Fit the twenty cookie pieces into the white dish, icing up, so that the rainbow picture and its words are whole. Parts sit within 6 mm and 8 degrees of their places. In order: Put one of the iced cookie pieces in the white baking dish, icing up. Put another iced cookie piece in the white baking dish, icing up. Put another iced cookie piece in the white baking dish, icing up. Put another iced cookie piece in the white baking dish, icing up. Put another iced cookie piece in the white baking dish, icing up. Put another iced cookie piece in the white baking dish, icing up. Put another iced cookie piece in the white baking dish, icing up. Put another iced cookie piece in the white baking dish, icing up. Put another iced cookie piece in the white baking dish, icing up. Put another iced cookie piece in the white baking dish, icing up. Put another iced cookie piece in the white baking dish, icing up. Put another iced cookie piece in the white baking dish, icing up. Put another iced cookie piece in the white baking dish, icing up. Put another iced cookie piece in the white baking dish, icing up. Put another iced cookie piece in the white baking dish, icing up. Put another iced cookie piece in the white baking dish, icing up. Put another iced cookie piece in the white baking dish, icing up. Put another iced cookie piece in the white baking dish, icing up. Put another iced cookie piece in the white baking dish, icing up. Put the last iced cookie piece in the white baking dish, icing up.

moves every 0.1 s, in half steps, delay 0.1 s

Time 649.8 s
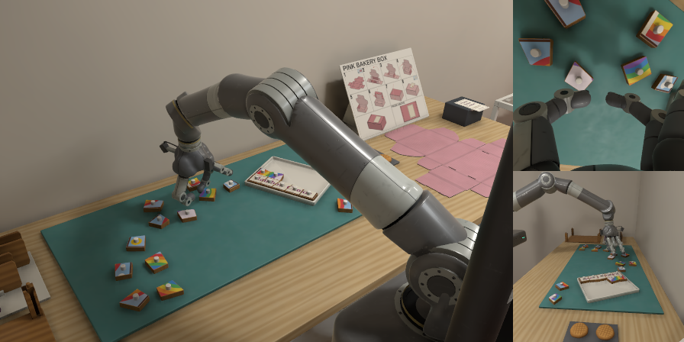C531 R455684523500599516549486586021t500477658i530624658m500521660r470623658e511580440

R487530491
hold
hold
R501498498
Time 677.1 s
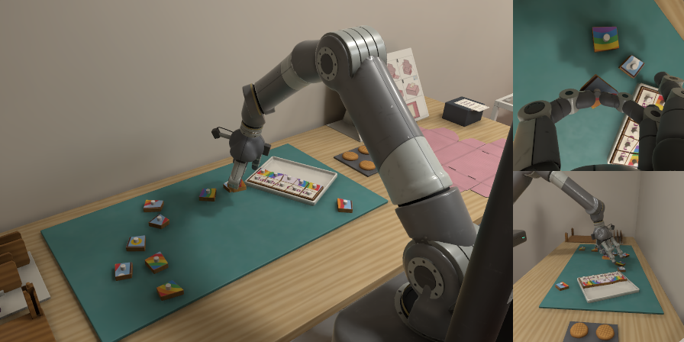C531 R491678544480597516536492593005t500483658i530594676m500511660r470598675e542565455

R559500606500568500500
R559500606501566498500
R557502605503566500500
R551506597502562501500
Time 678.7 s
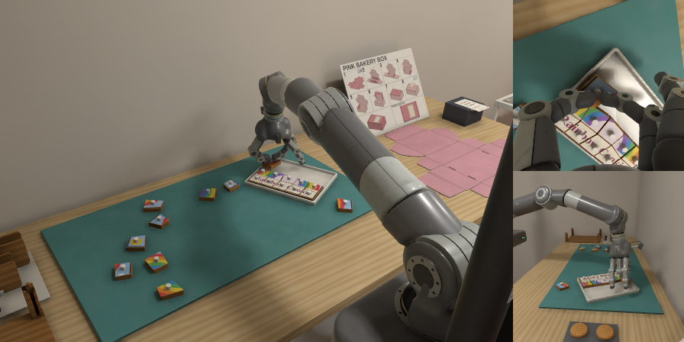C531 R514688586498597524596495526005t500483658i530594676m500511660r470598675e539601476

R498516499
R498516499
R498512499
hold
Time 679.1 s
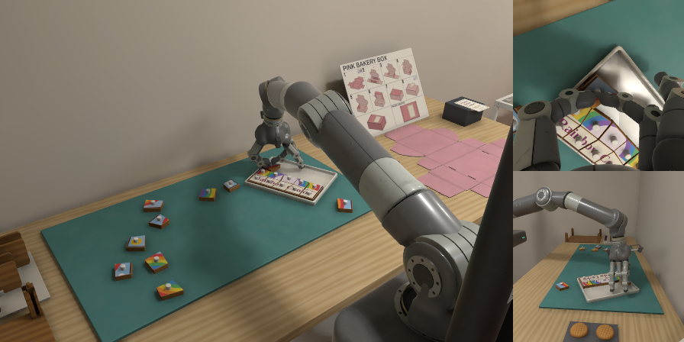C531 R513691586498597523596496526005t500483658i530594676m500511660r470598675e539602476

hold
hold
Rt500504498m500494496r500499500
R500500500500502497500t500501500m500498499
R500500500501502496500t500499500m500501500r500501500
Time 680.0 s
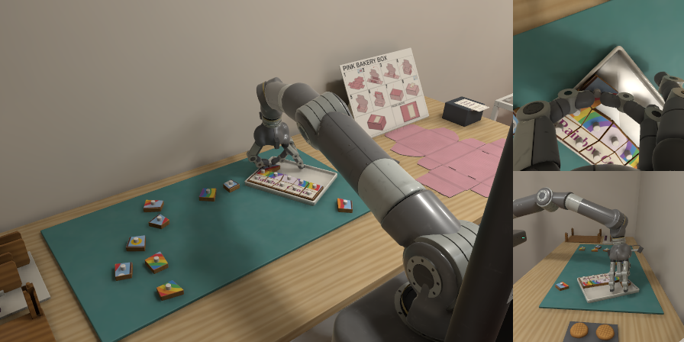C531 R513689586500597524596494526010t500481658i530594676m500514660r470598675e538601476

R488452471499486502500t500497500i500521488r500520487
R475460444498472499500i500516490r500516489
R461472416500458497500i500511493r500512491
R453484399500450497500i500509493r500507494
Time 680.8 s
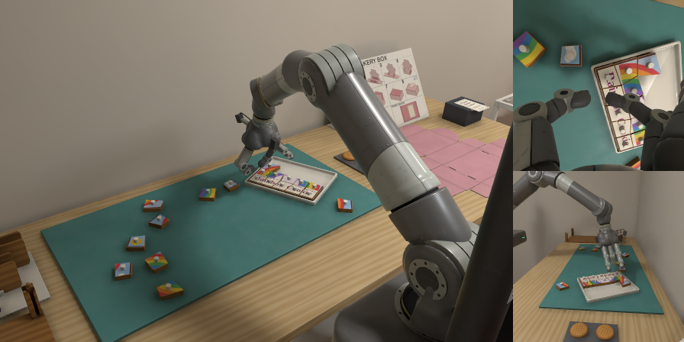C531 R498680552488597520566493575021t500477658i530624657m500521660r470622659e537567454

R452498390500446497500
R449500390500444497500r500504496
R448500392500444497500
R448500392500446497500e516470472
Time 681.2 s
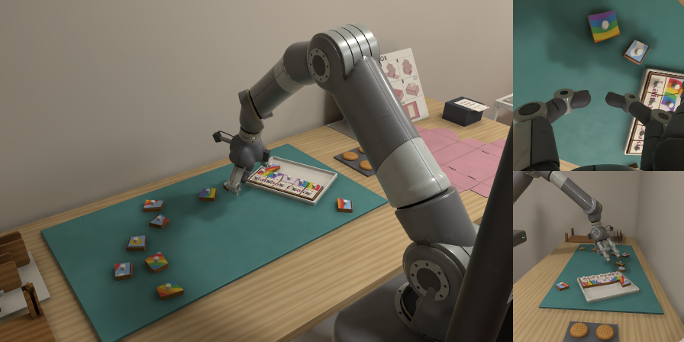C531 R487680527483597515528490595021t500477658i530624657m500521660r470622659e540557444

R449500390500446497500e515472473
R451500392500446497500e508476472
R449500390498446499500e504482474
R448500392500446500500
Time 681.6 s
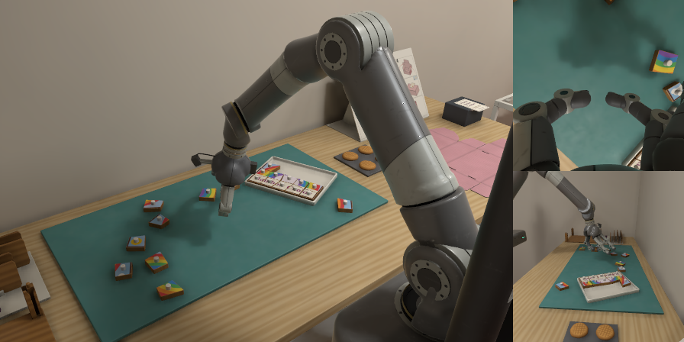C531 R476680503480598508486489598021t500477658i530624657m500521660r470622659e542551438

R450500393501444498500
R451500392501444498500
R448500389500446500500
R448500392502446501500
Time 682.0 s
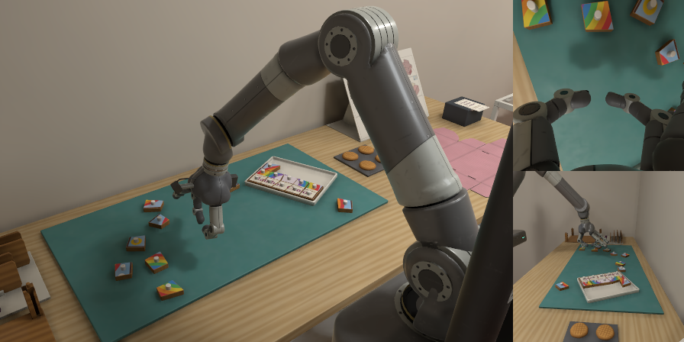C531 R465680478479598501446487583021t500477658i530624657m500521660r470622659e542549433

R450500393503446500500
R453506399503450500500
R457518410500456500500
R468542436499468502500
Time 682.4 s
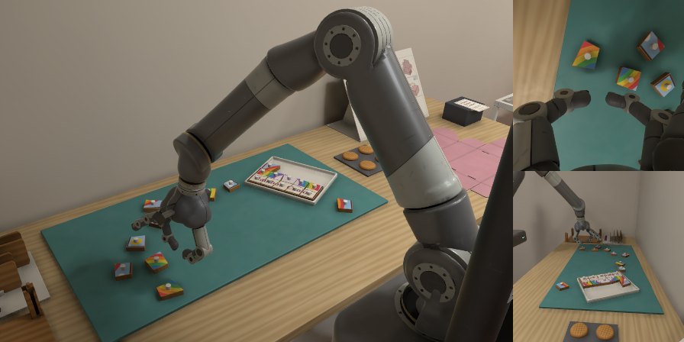C531 R455681454480598495418486555021t500477658i530624657m500521660r470622659e538549429

R482556463499480502500
R493538483
R498512496500498500500
hold
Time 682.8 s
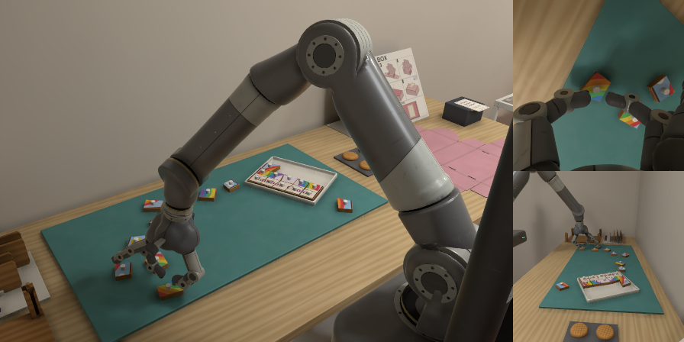C531 R451689447481598492411486544021t500477658i530624657m500521660r470622659e533553432

hold
hold
hold
R501510498t500505500m500495500r500503498
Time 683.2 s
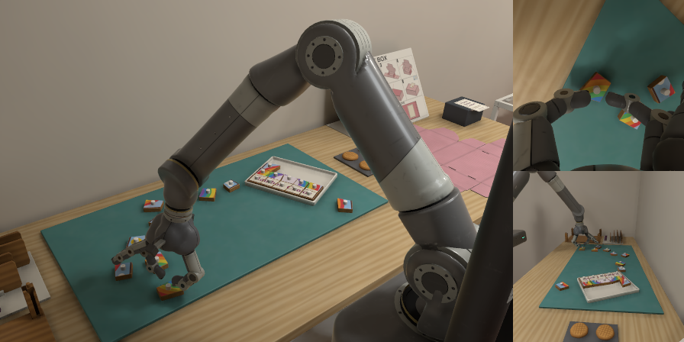C531 R451689447481598492411486543021t500477658i530624657m500521660r470622659e533553432

R500520497
R498520499t500505500m500495500
R500512500t500504500m500495500
Rt500503500m500495500
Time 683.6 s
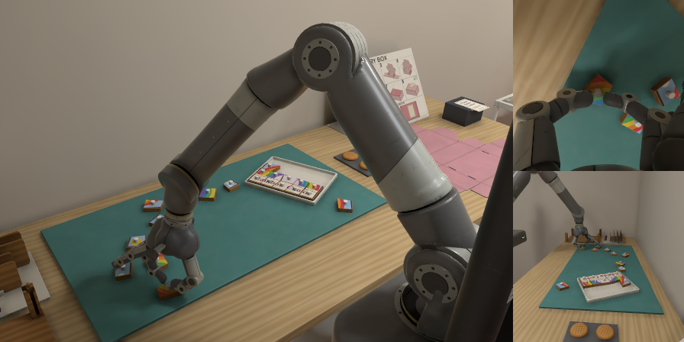C531 R451693446481598492411486544011t500481658i530624657m500516660r470624657e531555433

R500502500t500503500m500495500
Rt500504500m500495500
Rt500504500m500499500
Rt500501498i500499501m500497498r500499501
R500498500t500502497i500496503m500494496r500495505
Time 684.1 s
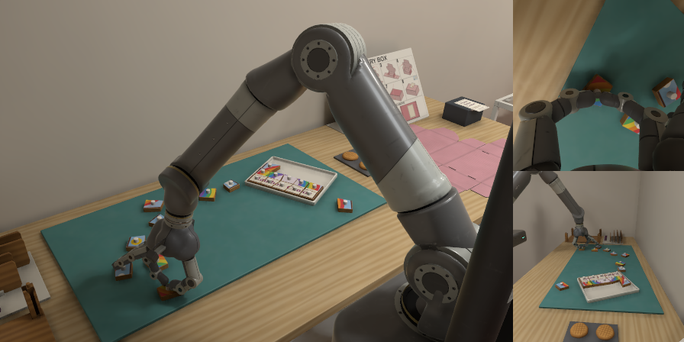C531 R451693446481598492411486544005t500484659i530624657m500512661r470625657e531555433

R500484500i500494505r500493506
R502464501500502500500t500504498i500493505m500493497r500493506
R508448512500508500500i500493505m500493497r500492506
R518442528500516500500i500493505m500492496r500492506
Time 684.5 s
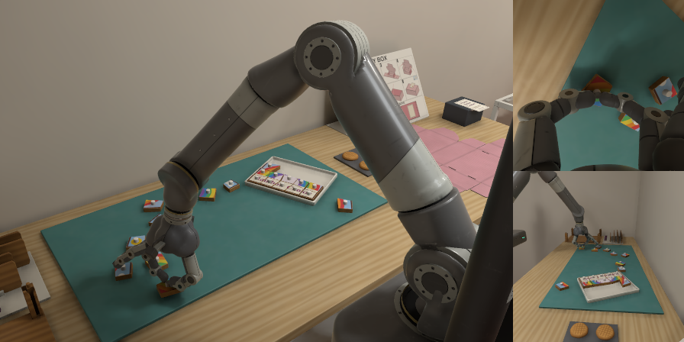C531 R451688447480598492412486545005t500483658i530618662m500511660r470618663e535551430

R532450554498530499500t500506497i500493505m500491495r500492506
R545466579498546499500i500493505r500492505
R554484597498556499500i500493505r500493505
R557494602498558499500i500492505r500494503
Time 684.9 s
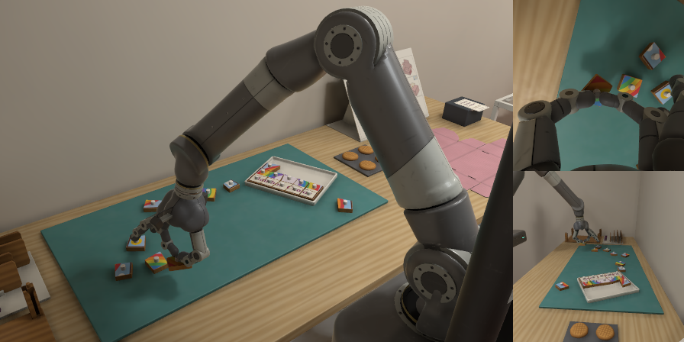C531 R459678461479598498428486568005t500483658i530610668m500511660r470608670e541547429

R559500606498560499500i500492505r500495503
R559500606498562499500i500492504r500498501
R560500605500562500500i500492504r500496502
R559500606501560498500i500493504
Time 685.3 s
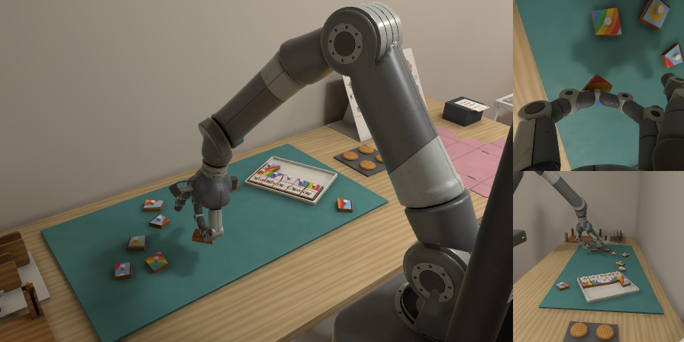C531 R472678485481598505467488594005t500483658i530600673m500511660r470603673e543548432

R559500606498560499500
R557500605500560500500r500497501
R559500606500560500500
R557498605500560500500r500497501
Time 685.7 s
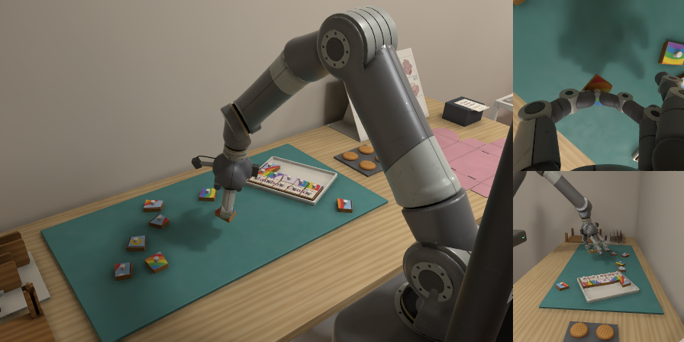C531 R485678509485598512513489599005t500483658i530595676m500511660r470598675e541552438

R557500605500560500500r500496501
R559502606500562500500
R559500606500560500500
R559500606500560500500
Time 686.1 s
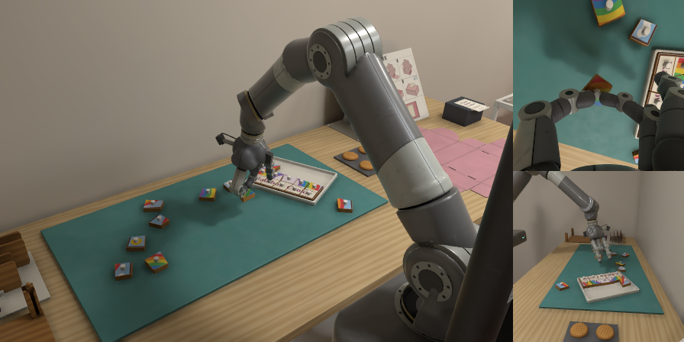C531 R498678533492598516557491582005t500483658i530595677m500511660r470594676e537560446

R557500605500560500500
R557500605502560501500
R559500606502560501500
R559500606502560501500
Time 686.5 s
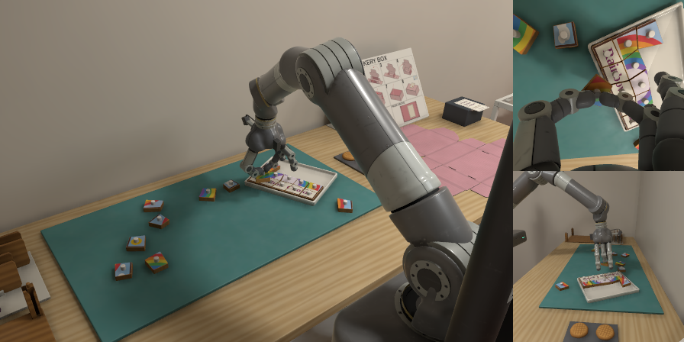C531 R510678557500598517588492547005t500483658i530595677m500511660r470594676e534574459

R551506597502554501500
R545510586502548501500
R534520564502536501500
R523532541502522501500
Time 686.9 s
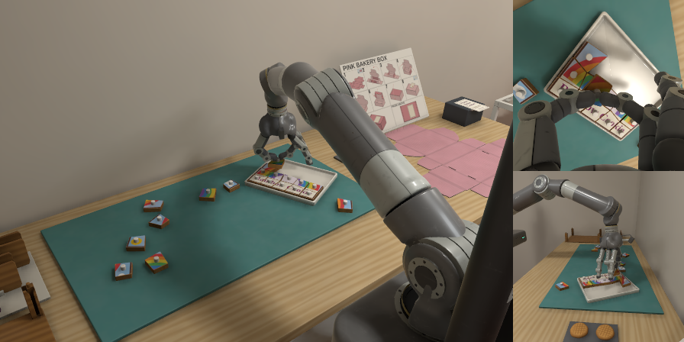C531 R521680577506599516599492508005t500483658i530595677m500511660r470594676e538594473

R509526521503510500500
R502510507
hold
hold
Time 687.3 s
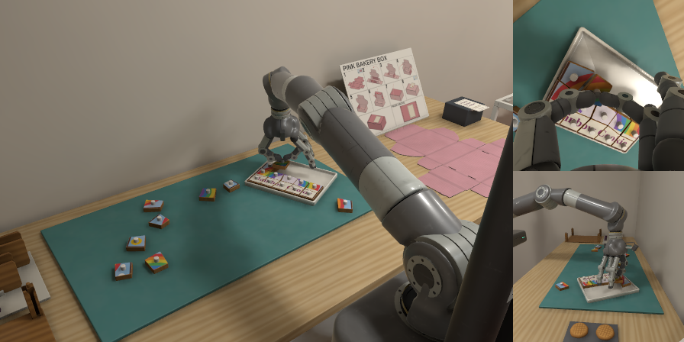C531 R523685581508598516600492501005t500483658i530595677m500511660r470594676e539599475

R500508500500502497500
R503518500501504493500
R503520500500502494500
R500516500
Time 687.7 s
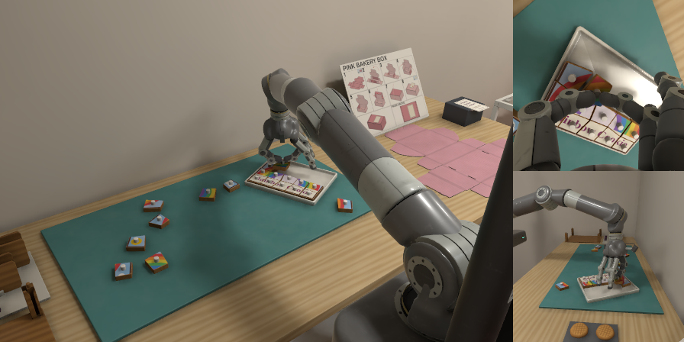C531 R524687581511598516599489499005t500483658i530595677m500511660r470594676e538602476

R498518499
R494518498
R493514499
R497510500
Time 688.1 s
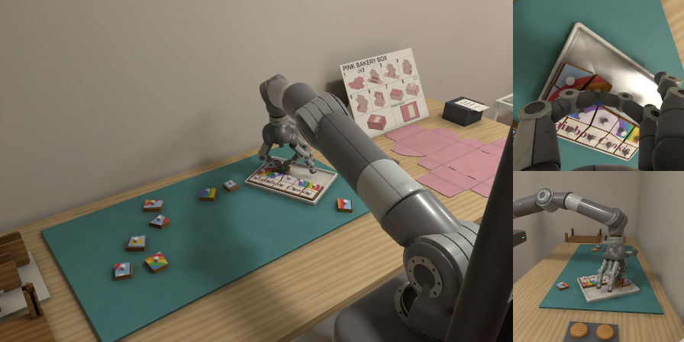C531 R523691581511598515599489500005t500483658i530595677m500511660r470594676e537604476

hold
hold
R500502500500498497500t500504498m500493497
Rt500501499m500498499
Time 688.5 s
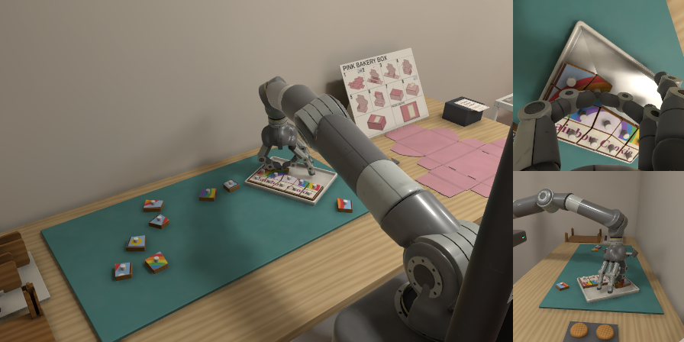C531 R523692581512598516599488500005t500483658i530595677m500511660r470594676e537604476

R500500500500500497500t500499500m500501500
R500498500t500498500m500502500
R500490500t500496500m500504500
R498478499500500503500t500493500i500507497m500508500r500507497
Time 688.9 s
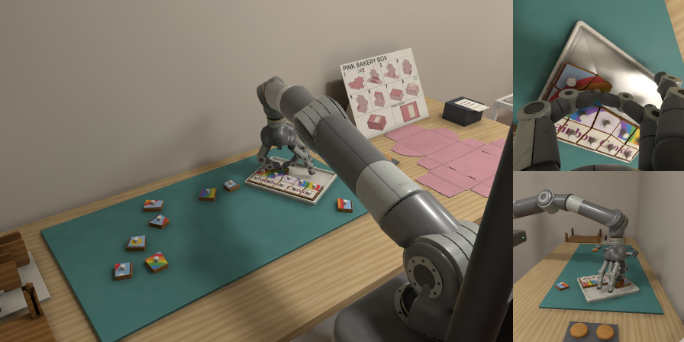C531 R523691581513598515599487500008t500482658i530595677m500513661r470594676e537605476

R488466492500496503500t500495500i500517491m500508500r500516492
R475462483500492503500i500521487r500522488
R448466471500486500500i500518487r500519488
R425476459500478497500i500512491r500514489
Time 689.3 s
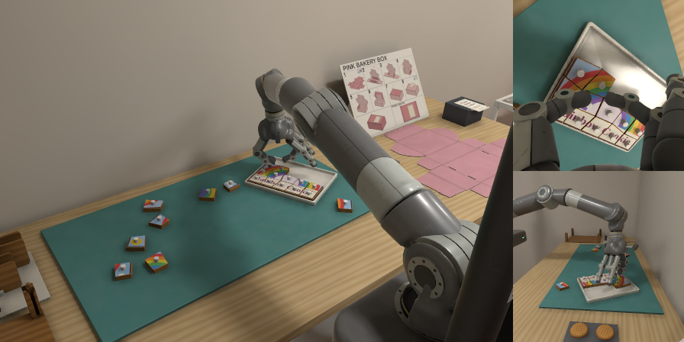C531 R517683577510598516599489506020t500477658i530615665m500521661r470615665e534597472

R408488450500472497500i500509493r500509493
R401496446501472498500i500506495r500506495
R400500445501472498500
R399500442498470499500r500501499
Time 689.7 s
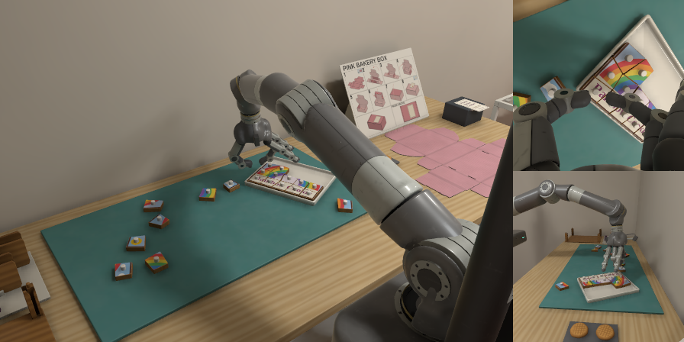C531 R496682566508598519595487527021t500477658i530623658m500521661r470624658e525591463

R400500445498470499500i500501499
R401500446501472498500
R407506449501472498500
R419514453500476500500
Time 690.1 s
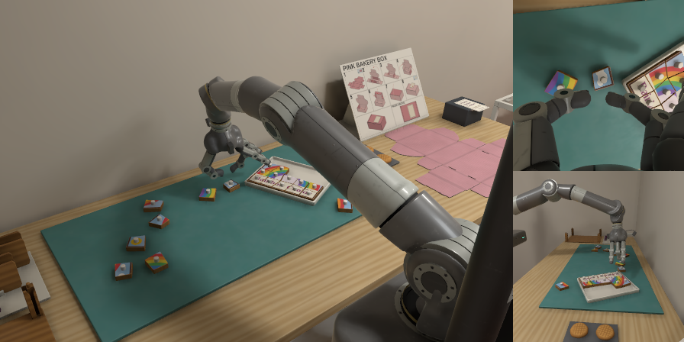C531 R474682553505598521586486548021t500476658i530624657m500521661r470624657e517590455

R444532467500482500500
R466542481500490500500
R482528493
R494508498
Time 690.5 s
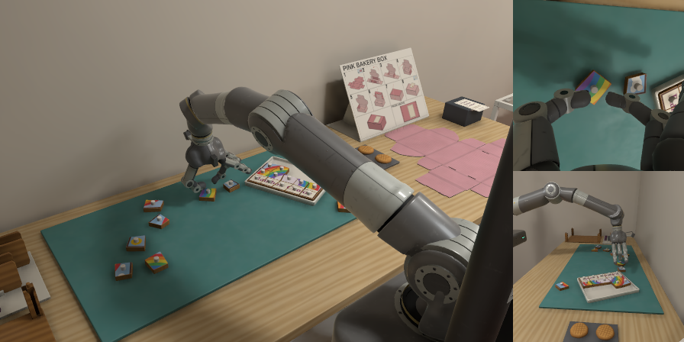C531 R465689548503598521582485556021t500476658i530624657m500521661r470624657e513594453

hold
hold
R502500501500498500500
hold
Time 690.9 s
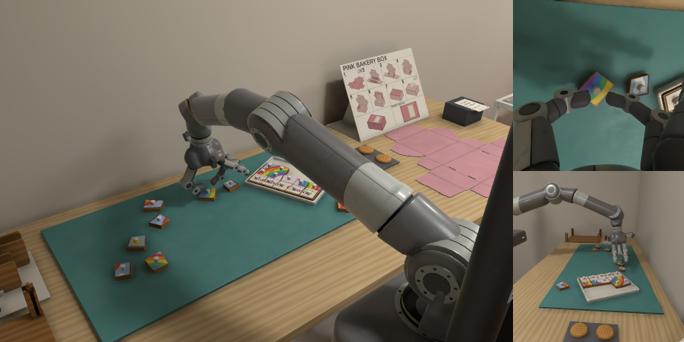C531 R465689548503598521581485556021t500476658i530624657m500521661r470624657e513594453

R502504501t500505500m500494500
R500516500
R500520500t500505500
R500516500t500504499m500494499
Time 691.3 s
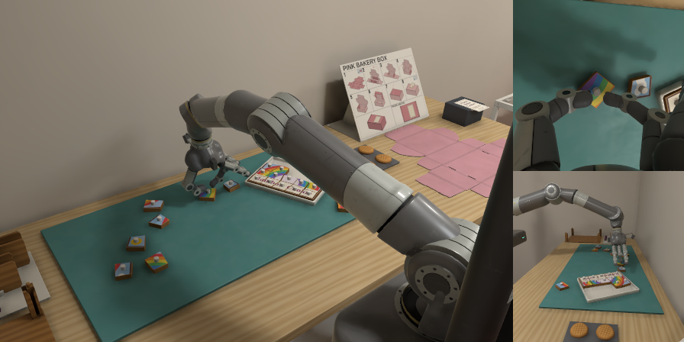C531 R465692548503598521581485556012t500481658i530624657m500516661r470624657e513595454

R500508500t500503500m500494500
Rt500504500
Rt500504500m500495500
Rt500500499m500498499
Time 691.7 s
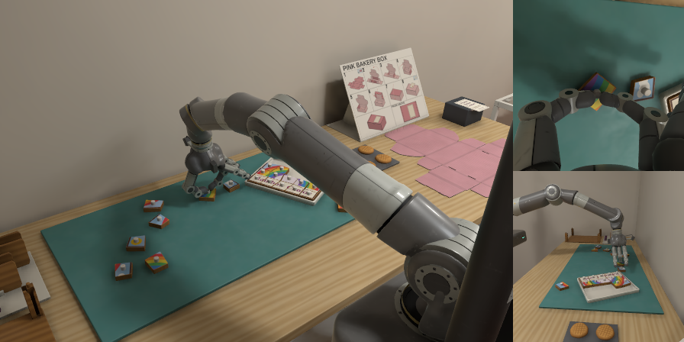C531 R465693548503598521581485556005t500483659i530624657m500511661r470624657e513596454

Rt500502497i500497503m500495496r500497503
Rt500503497i500493506m500492495r500493506
R500492500t500504497m500492495
R500476500t500505497i500492506r500492506
R507460504500496500500i500492506r500492506
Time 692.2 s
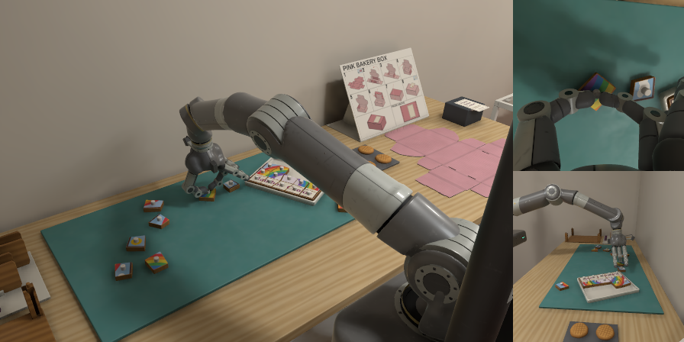C531 R465692548503598521581485556005t500483658i530618663m500511660r470618662e513595453

R522448508499490502500i500492506r500492506
R550450519499480502500i500492505r500492505
R579460531499464502500i500492505r500492505
R601478539497454503500i500492505r500492505
